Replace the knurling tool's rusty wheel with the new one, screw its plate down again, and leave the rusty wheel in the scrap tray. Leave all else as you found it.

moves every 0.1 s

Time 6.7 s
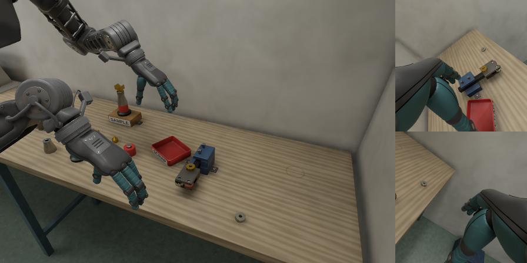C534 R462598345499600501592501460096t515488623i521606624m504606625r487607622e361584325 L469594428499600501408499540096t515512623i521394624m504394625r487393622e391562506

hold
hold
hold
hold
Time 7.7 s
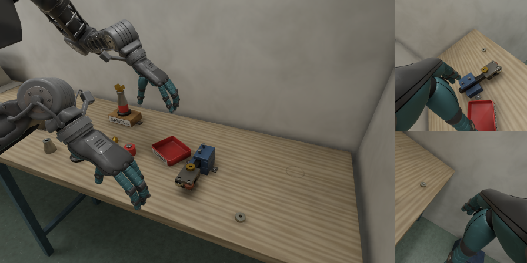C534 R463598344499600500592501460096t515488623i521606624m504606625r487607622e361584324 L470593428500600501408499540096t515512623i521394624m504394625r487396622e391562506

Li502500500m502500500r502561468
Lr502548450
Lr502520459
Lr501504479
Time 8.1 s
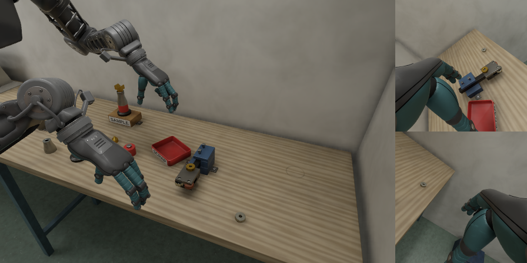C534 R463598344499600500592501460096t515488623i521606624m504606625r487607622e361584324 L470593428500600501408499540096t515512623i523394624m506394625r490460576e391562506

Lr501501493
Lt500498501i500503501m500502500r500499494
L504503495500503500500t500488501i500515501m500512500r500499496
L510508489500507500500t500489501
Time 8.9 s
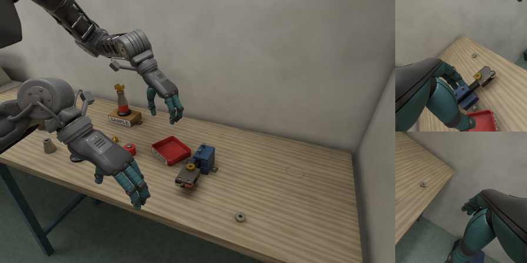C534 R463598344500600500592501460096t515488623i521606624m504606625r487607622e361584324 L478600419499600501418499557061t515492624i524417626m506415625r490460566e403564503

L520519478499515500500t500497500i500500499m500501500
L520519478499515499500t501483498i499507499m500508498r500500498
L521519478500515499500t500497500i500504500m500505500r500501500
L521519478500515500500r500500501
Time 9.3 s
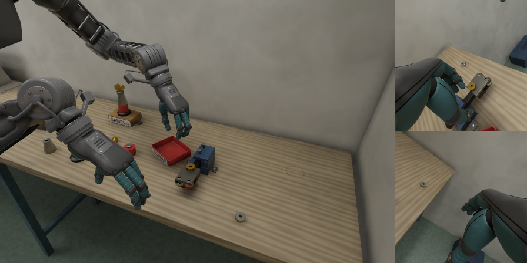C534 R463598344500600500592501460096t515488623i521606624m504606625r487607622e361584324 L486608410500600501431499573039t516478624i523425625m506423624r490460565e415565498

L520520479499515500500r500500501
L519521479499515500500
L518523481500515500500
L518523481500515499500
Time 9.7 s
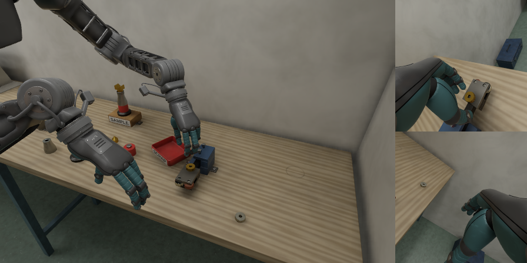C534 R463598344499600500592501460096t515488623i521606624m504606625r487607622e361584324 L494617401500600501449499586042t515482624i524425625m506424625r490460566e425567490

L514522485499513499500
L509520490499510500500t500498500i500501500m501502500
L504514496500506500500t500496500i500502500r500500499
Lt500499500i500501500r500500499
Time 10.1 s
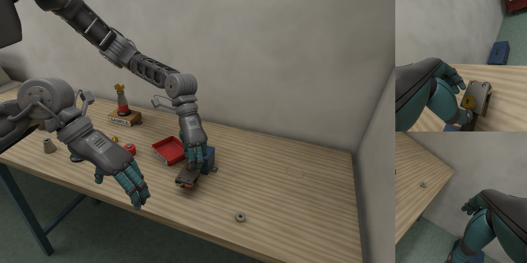C534 R463598344500600500592501460096t515488623i521606624m504606625r487607622e361584324 L498625396500600500462500593039t515480624i524426625m507426625r490460566e430568484

Lr499500500
Lt500501500r500500501
hold
hold
L500500499
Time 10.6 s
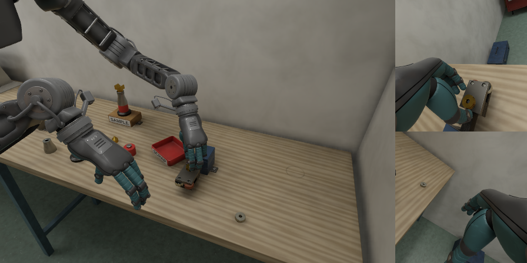C534 R463598344499600500592501460096t515488623i521606624m504606625r487607622e361584324 L498625396500600500462500593039t515480624i524426625m507426625r490460566e430568484

L500501498
L500502496
L500504497
L500506499
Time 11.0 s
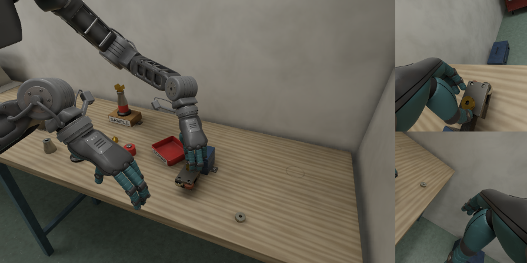C534 R463598344499600500592501460096t515488623i521606624m504606625r487607622e361584324 L498626395500600500462500593039t515480624i524426625m507426625r490460567e430568483

L500507500
L499506500
L500506500
L500506500
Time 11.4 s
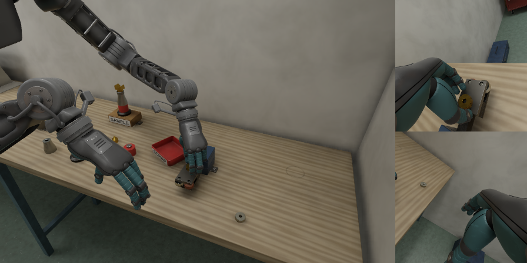C534 R463598344499600500592501460096t515488623i521606624m504606625r487607622e361584324 L498629395500600500462500593039t515480624i524426625m507426625r490460567e430569483

L500506500
L500506500
L500506500
L500500500
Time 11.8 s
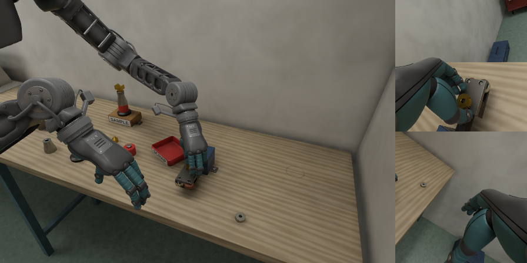C534 R463598344500600500592501460096t515488623i521606624m504606625r487607622e361584324 L498630395500600499462501593038t515480624i524428625m507427625r490460567e430569482

Lm499499500
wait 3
Li500499500
L500500501t500495500i500505500m500504500
L497498503
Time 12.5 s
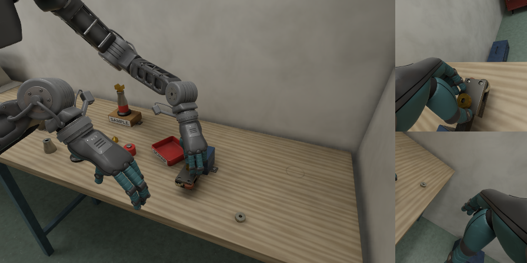C534 R463598344499600500592501460096t515488623i521606624m504606625r487607622e361584324 L498630395500600500462500593034t515478624i524429625m506428625r490460567e430569482

L495497504t500489500i500510500m500510500
Lt500495499i500502499m500502499r500500499
Lt501486496i499506498m500506498r500500497
Lt502480493i498510497m500510496
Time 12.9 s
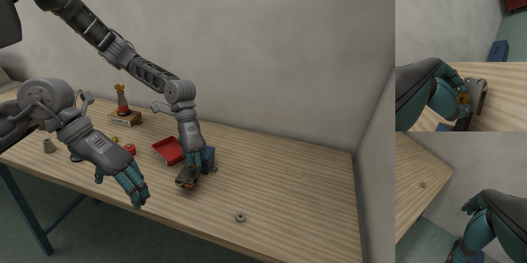C534 R463598344499600500592501460096t515488623i521606624m504606625r487607622e361584324 L497629396500600500462500593021t516470623i524434625m506433624r490460565e429569484

Lt502476491i498513496m500513495r500500497
Lt502478492r500500497
Lt502477492i498512497m500513496r500500497
Lr500500497
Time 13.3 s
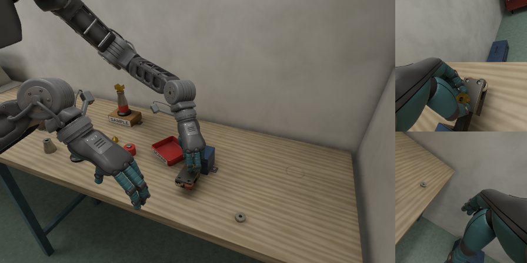C534 R463598344499600500592501460096t515488623i521606624m504606625r487607622e361584324 L497629396500600500462500593019t516469623i523435625m506434625r490460561e429569484

Lr500500497
L500500501500498500500
L501500500500492500500m499513495r500499497
L502499499500484500500
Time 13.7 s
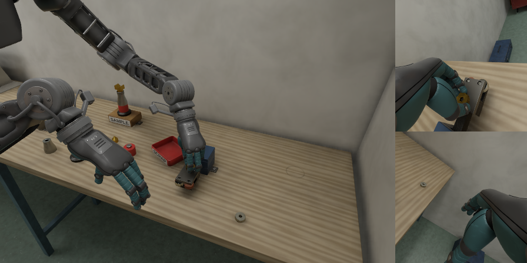C534 R463598344499600500592501460096t515488623i521606624m504606625r487607622e361584324 L497629396500600500456500590019t516469623i523436625m506434625r490459557e428569484

L502500499500477500500
L502500499500471500500t501477491r500499499
L501500499500464500500
L502500500500457500500
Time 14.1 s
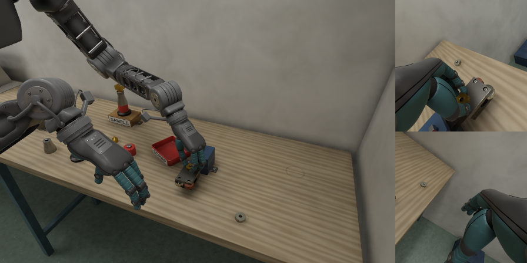C534 R463598344499600500592501460096t515488623i521606624m504606625r487607622e361584324 L497629396500600500422500562019t516469624i523436625m505435625r490458556e419575479

L502500500500449500500
L502500501500443500500
L502500501500441500500e474517433
L502500501501442500500e500506450
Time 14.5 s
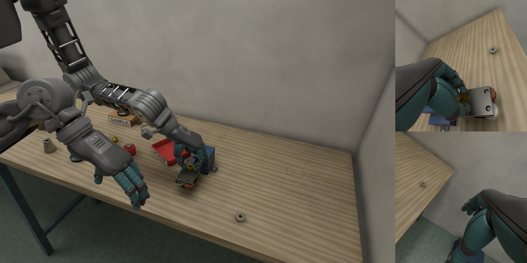C534 R463598344499600500592501460096t515488623i521606624m504606625r487607622e361584324 L497629395499600499400499499019t516469624i523436625m505435625r490458556e405585457

L502500502501442501500t499476491i499511496m501511495r500499500e529497470
L502501503501441500500e544492477
L502501504501439500500e536490463
L501500503501443500500i498509497e523490451
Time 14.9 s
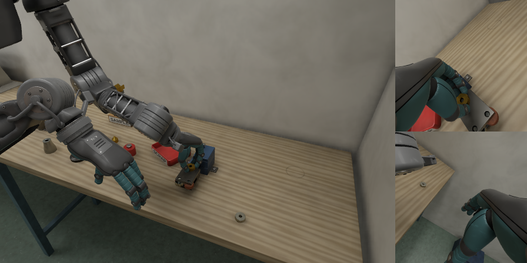C534 R463598344500600500592501460096t515488623i521606624m504606625r487607622e361584324 L497629395500600499441500419019t515471624i524437624m507435624r490457556e417583443

L500500503501463501500
L499500503501485501500
Lt503475491m499511496
L499501503500500500500
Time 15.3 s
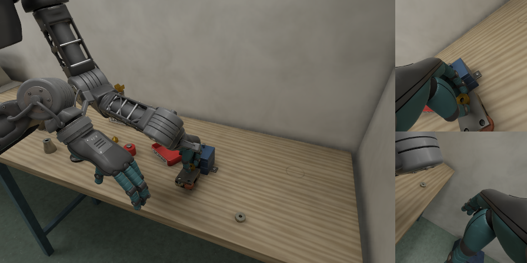C534 R463598344500600500592501460096t515488623i521606624m504606625r487607622e361584324 L497629395500600500461500408019t515470624i524437624m507435624r490457556e419581433

hold
hold
L500500501500500500500
hold
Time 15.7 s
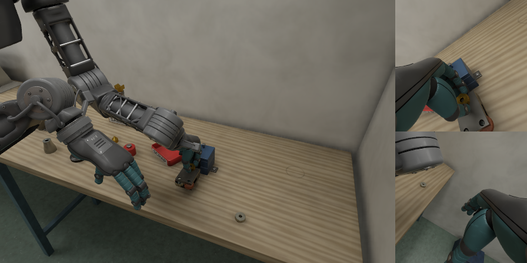C534 R463598344500600500592501460096t515488623i521606624m504606625r487607622e361584324 L497629395500600500461500408019t515470624i524437624m506435625r490457556e419581433

hold
hold
L500500501500500500500
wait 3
Lt502476491i499508498
Lt501488497i499504499m500505498
Lt500501500i499500500m500499500
Lt500502500i500498500m500498500
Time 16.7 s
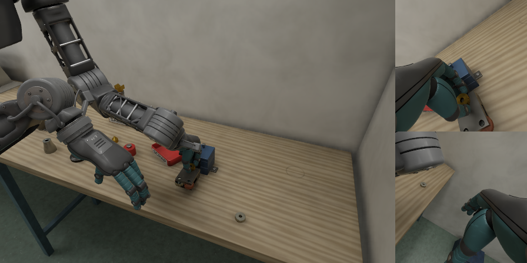C534 R463598344499600500592501460096t515488623i521606624m504606625r487607622e361584324 L497628395501600500462500408022t515472624i523436625m506434625r490457556e420581433

Lt500504500i500496500m500496500
hold
Li500498500m500499500
Lt500502500
Li500499500m500500501r500502505
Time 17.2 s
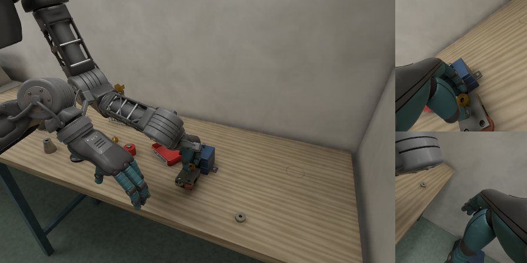C534 R463598344499600500592501460096t515488623i521606624m504606625r487607622e361584324 L497629395500600500461500408029t515476624i524432625m506431625r490457556e419581433

L500500499500517500500i500498500m500499500r500501505
L499500499500541500500m500499500r500501505
L497501501501558500500r500501505e489507563
L497500501501563500500r500501505
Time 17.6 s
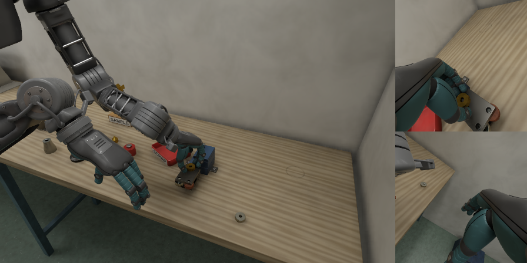C534 R463598345499600500592501460096t515488623i521606624m504606625r487607622e361584324 L497629395500600501417501444031t515476624i524430625m506430625r490459563e417583447

L499499500500564500500
L499499500499564500500e510482572
L498500501499564500500
L499500501500564500500
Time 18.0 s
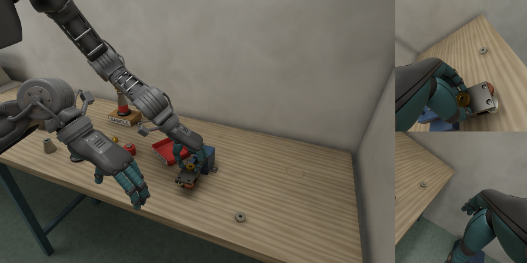C534 R463598345499600501592501460096t515488623i521606624m504606625r487607622e361584324 L496629396500600501404500529031t515476624i524430625m506430625r490459566e421577475

L500499500499559500500
L501499501499552501500
L501499502499547501500
L502499502499544500500
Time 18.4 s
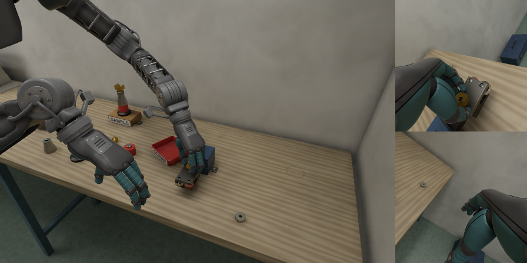C534 R463598344500600500592501460096t515488623i521606624m504606625r487607622e361584324 L496629396500600501448499585031t515476624i524430625m506430625r490459566e435562489

L502499501499542500500e535468503
L502499501499541500500e535472495
L503499501500542500500
L503499500500544501500
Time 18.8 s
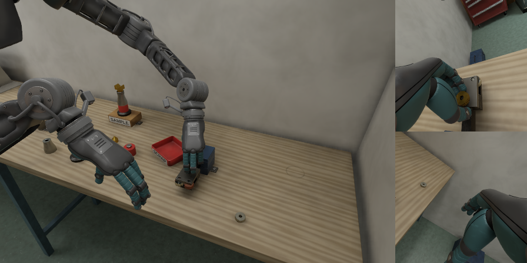C534 R463598345500600500592501460096t515488623i521606624m504606625r487607622e361584324 L497629396501600501504499600031t515476624i524430625m506430625r490459566e447552488

L501500499500547501500
L502500499500554500500
L501500499500560500500
L501499498500563500500e528492441
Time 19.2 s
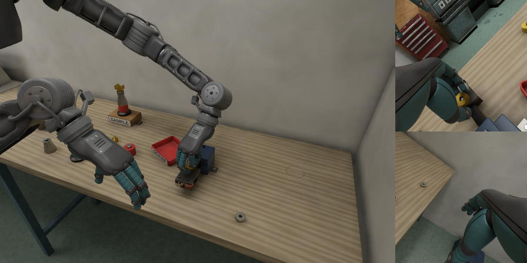C534 R463598344500600500592501460096t515488623i521606624m504606625r487607622e361584324 L497629396500600500572500569031t515476624i524430625m506430625r490459566e456553471

L501500499500563500500
L502500500501564499500
L501500499501564499500t500496500i500503500m500504500
L500500499501564499500
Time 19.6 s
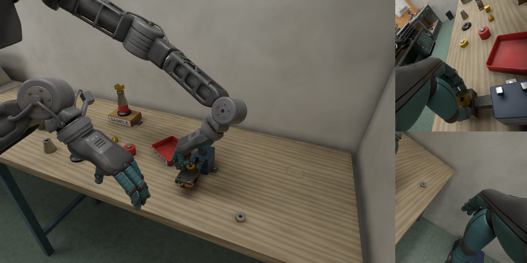C534 R463598344499600500592501460096t515488623i521606624m504606625r487607622e361584324 L497629396499600499599500488028t515475624i524432625m506432625r490459566e463548448

L500500500502555499500t500496500i500503500m500504500e506490470
L500501501502514499500t500497500i500503500m500503500
L500501501501469500500t500498500i500499500m500501500
L500501503500443500500t501492498i499503499m500503498r500500498
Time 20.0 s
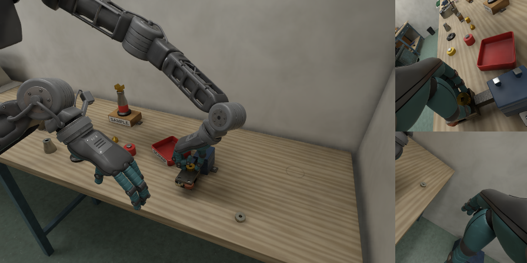C534 R463598344499600500592501460096t515488623i521606624m504606625r487607622e361584324 L497629396500600500599500484024t515473624i524433625m506434625r490459566e464547443

L500500502500437500500t502486496i499505498m500506497r500500497e491510547
L500500501500436500500t502485495i499506498m500507497
L499499501500435500500t502485496i499506499m500508498r500500497
L499499501499436500500r500500497
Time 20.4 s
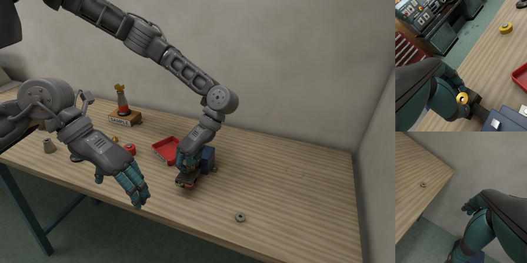C534 R463598344500600500592501460096t515488623i521606624m504606625r487607622e361584324 L497629396500600501574499567021t514471624i523435625m506435625r490459562e459552464

L499499501499437500500e473503560
L499499500499442500500r500500497
L499499500499448500500
L499500500499452500500
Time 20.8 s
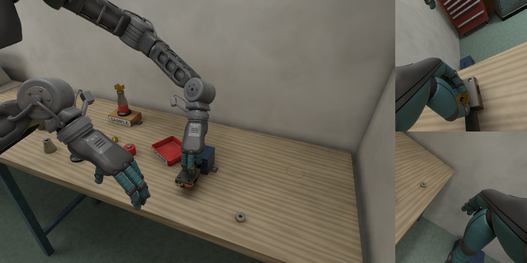C534 R463598344499600500592501460096t515488623i521606624m504606625r487607622e361584324 L497629396500600501506499600020t514470624i523435625m507435625r490459559e450552484

L498499499499455500500t503486496r500499498e474509522
L498499498499457499500e464525511
L498499498499457499500e458535501
L499499498499456500500i500507498m499508497r500499499
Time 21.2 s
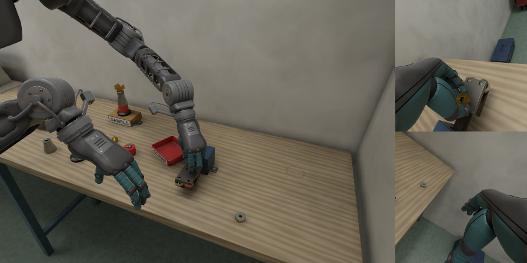C534 R463598345499600500592501460096t515488623i521606624m504606625r487607622e361584324 L497629396499600500448499586020t515470624i523435625m506435625r490458557e438559489

L499499498500455500500
L499499498500451499500e462538473
L500499498500444499500
L500499498500438499500
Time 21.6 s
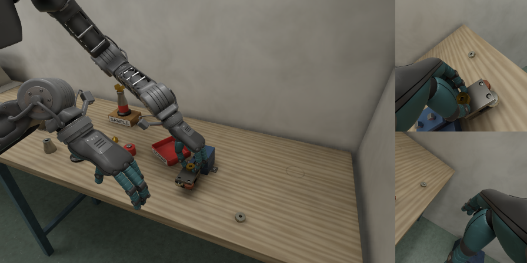C534 R463598345499600500592501460096t515488623i521606624m504606625r487607622e361584324 L497629396499600500405499530020t515470624i524435625m506435625r490457556e423574480

L501499499500435499500e473531434
L501499499500435499500e487520431
L501499499501436500500e511506441
L502499499501436500500t501493498i499503499m500504499e522498443
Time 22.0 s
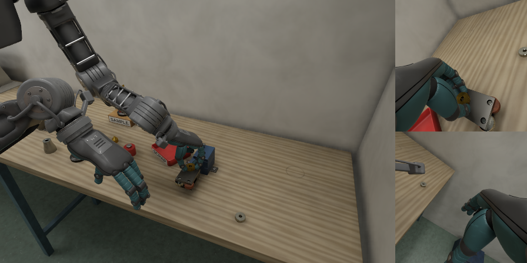C534 R463598344499600500592501460096t515488623i521606624m504606625r487607622e361584324 L497629395499600499416498445020t515471624i524436625m506435625r490457556e417583455

L502498500501436499500t499500500i500501500m500500501
L501498499501449499500t500501500i500497500m500497500
L500499498501472500500t501503500i500495500m500495500
L500499500
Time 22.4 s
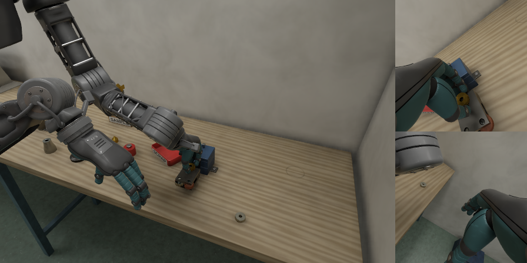C534 R463598344500600500592501460096t515488623i521606624m504606625r487607622e361584324 L497629395499600500460499408027t515474624i524432624m506431625r490457556e421580436

Li500499500
Li500500501r500501504
Lt500501500i500499501r500502506
Lt500502500r500502506
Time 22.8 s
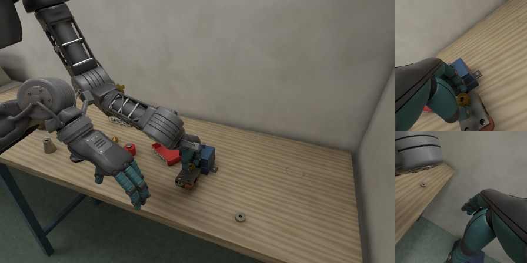C534 R463598344499600500592501460096t515488623i521606624m504606625r487607622e361584324 L497628395500600500460500408029t515475624i524431625m506430625r490459561e421580435

L501500501m501499500r500501505
Li500499500r500500504
hold
hold
